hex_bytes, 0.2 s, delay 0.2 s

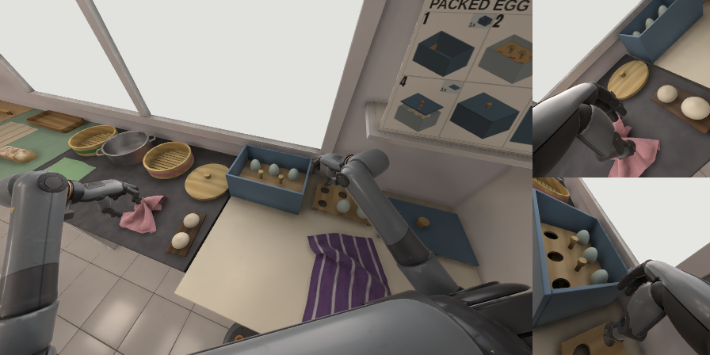R 214 505 468, -5 99 16, -38 -17 91, 59, tips 17 9 123, 27 84 125, 6 84 125, -13 40 66. L -460 499 323, 1 100 0, -47 0 -88, 44, tips 16 -16 124, 26 -77 125, 6 -77 124, -13 -40 67. Base. Camera 1455, 0 74 67, 100 0 0

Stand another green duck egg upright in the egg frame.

6906BE8858FD88D9546378008008008008008008008008008008008008008008008008008008BF800800800800800800800800800800800800800800800
